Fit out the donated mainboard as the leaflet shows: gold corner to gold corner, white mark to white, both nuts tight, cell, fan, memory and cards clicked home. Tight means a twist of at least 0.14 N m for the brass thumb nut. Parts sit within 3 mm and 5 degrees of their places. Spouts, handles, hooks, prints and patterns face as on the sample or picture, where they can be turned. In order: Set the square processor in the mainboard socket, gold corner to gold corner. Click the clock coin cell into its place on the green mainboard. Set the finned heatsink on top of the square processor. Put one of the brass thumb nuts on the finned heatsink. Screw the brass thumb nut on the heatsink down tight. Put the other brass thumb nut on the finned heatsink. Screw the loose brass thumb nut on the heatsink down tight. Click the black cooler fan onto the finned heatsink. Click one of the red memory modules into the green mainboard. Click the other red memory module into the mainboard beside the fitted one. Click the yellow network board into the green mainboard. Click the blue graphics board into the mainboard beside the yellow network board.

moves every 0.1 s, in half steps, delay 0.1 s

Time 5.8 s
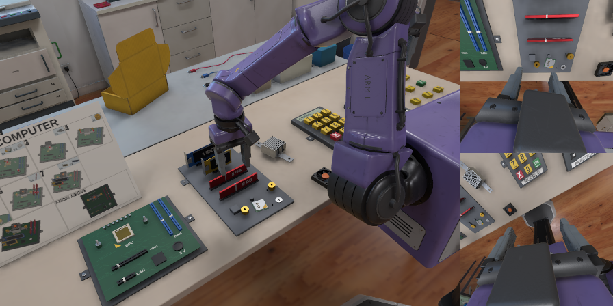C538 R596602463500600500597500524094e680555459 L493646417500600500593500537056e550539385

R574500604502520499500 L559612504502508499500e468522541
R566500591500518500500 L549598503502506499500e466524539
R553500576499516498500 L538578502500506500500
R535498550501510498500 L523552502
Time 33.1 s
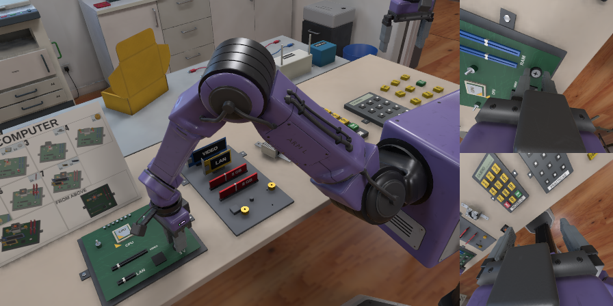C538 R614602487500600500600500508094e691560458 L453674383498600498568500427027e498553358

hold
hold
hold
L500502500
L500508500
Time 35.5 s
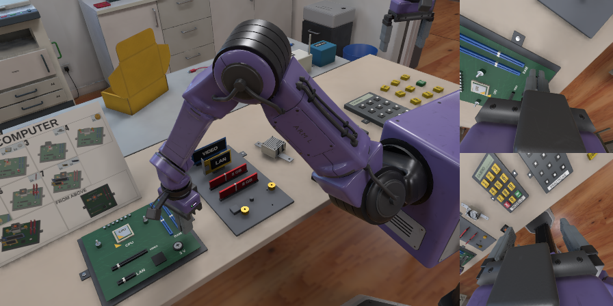C538 R614602487500600500600500508094e691560458 L460669393498600498579501439005e504548364

L570484596502452499540
L572486598502452499540
L574488597502452499535
L574492597501454498500
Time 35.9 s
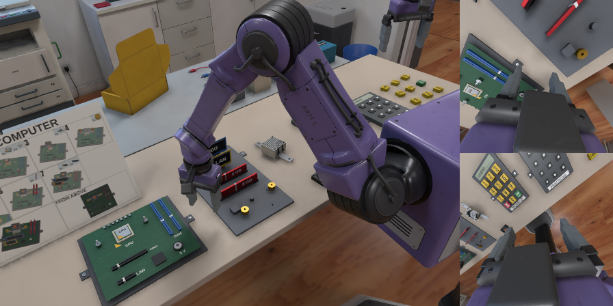C538 R614602487500600500600500508094e691560458 L472666409498600499593501464060e514545376

L572494598501454498500
L572496598501452498500
L572494598502452499500
L574494597502452499500
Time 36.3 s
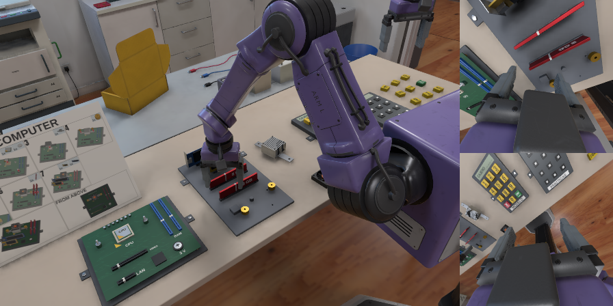C538 R614602487500600500600500508094e691560458 L484664426499600499600501491080e524546388

L572494598502452499500
L572496598502452499500
L572496598502452499500
L572498598502454499500e546526543
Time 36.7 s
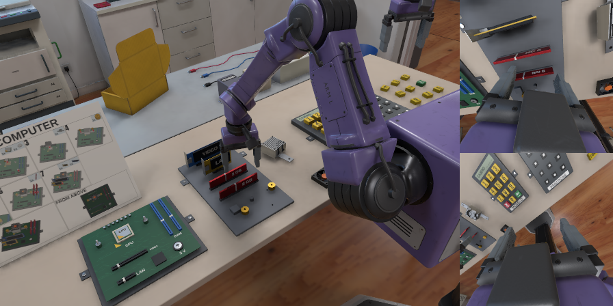C538 R614602487500600500600500508094e691560458 L497663442499600499598501520080e535548398

L572502598502454499500e525526535
L572506596502452499500e505528532
L572510596502452499500e496532530
L568510593502454499500e492536531
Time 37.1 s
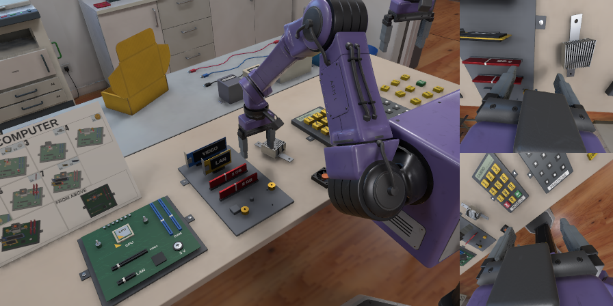C538 R614602487500600500600500508094e691560458 L510663459499600499589501546080e541553405

L561510580502460499500e494536531
L548508565502468499500e495530526
L531508543502478499500e493522519
L517506524e492512509
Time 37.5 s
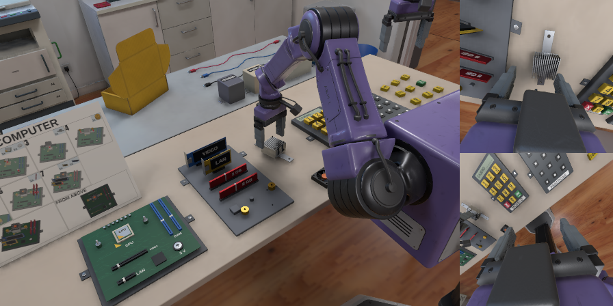C538 R614602487500600500600500508094e691561458 L520665472499600499576501565080e540559410

L507502508502494499500
L503500503
hold
hold
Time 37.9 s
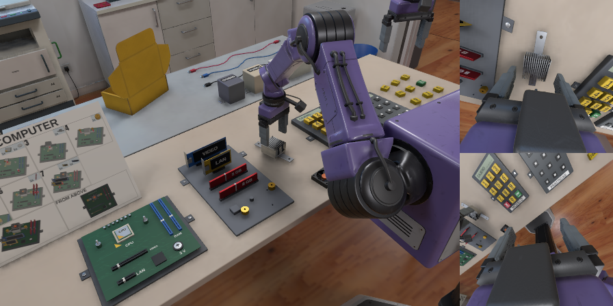C538 R614602487500600500600500508094e691561458 L523666477500600500571500571080e540561411

hold
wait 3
L498504499500500500496
L498510499e486504502
L497526497499500498496e476512505
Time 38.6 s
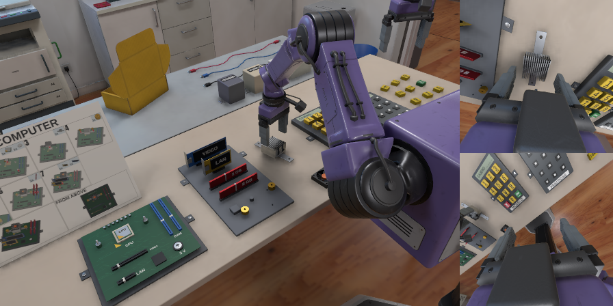C538 R614602487500600500600500508094e691561458 L523666477500600500571500571080e540561411

L498538499e478520511
L499544498500500500496e485522513
L500540500e494520514
L500528500
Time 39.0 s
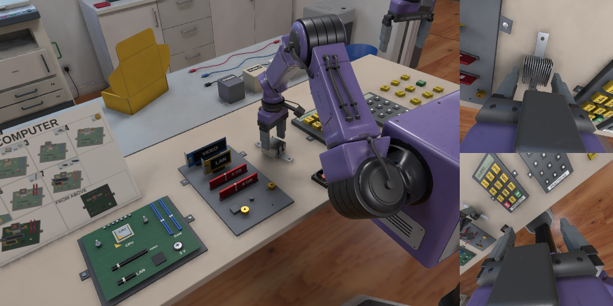C538 R614602487500600500600500508094e691561458 L522671476500600500571500571068e536564413

L500516500
L500508500
hold
hold
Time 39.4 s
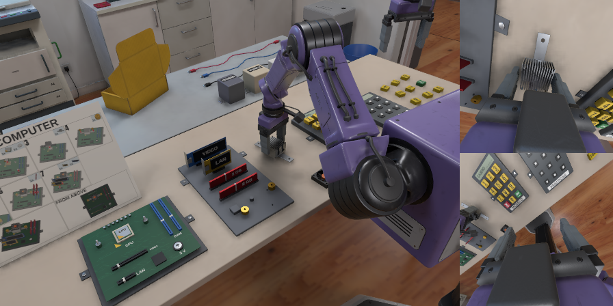C538 R614602487500600500600500508094e691560458 L522675477500600500571500571068e536565414

L499500498500500500496
hold
L500498500500500500496
hold
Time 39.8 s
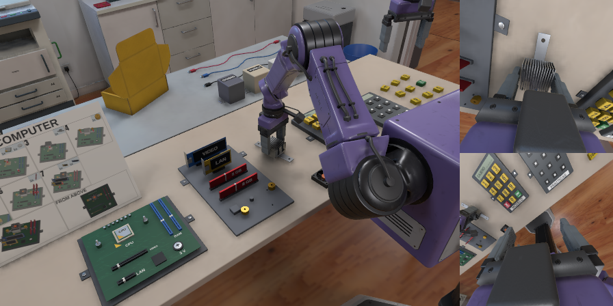C538 R614602487500600500600500508094e691560458 L522675476500600500571500571064e536565414

L500500500500500500496
hold
L499500498500500500496
hold
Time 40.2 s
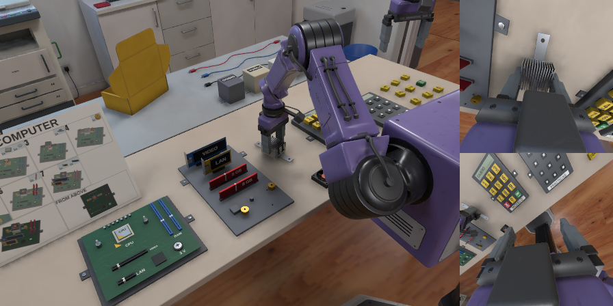C538 R614602487500600500600500508094e691560458 L522675477500600500571500571058e536565414

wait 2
L499498498
L499494498
L494482493500498500500
L485468490500494500500
L466450477500488500500
L449436461500480500500
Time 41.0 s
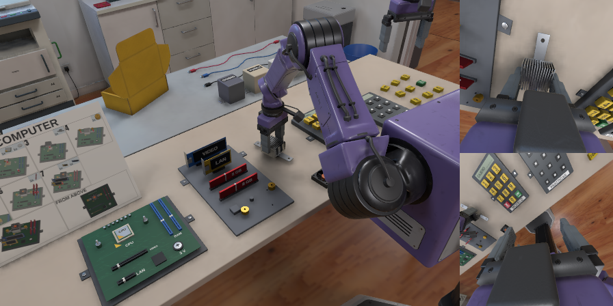C538 R614602487500600500600500508094e691560458 L521673476500600500570500572058e536564413

L430428445500474500500
L417428437500470500500
L412434432500468500500
L407440429500466500500
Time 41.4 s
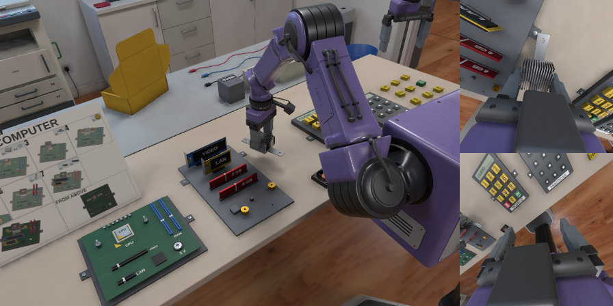C538 R614602487500600500600500508094e691560458 L511662468500600500559500580058e533555405

L404452426500464500500
L399462423500462500500
L398474421498462501500
L396480420498462501500
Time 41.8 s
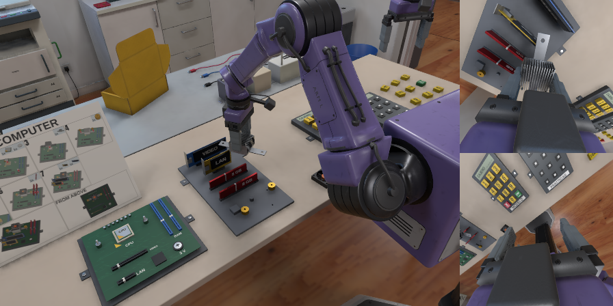C538 R614602487500600500600500508094e691560458 L494654456500600501541499591058e528549396

L396488420498462501500
L394492420500462500500
L396500420500462500500
L396506420500462500500
